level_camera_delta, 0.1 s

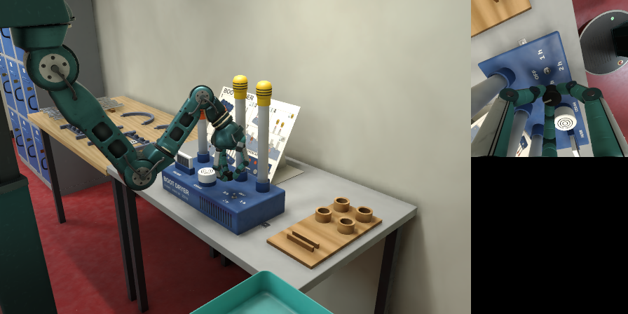R -24 528 1106, 2 100 0, -99 2 15, 23, tips 0 -15 151, 19 11 151, -19 11 151. Base. Camera 676, 0 39 92, 100 1 0

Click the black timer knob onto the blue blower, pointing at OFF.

R516518484500500501499t500529481i462478469m539478469 B500500500
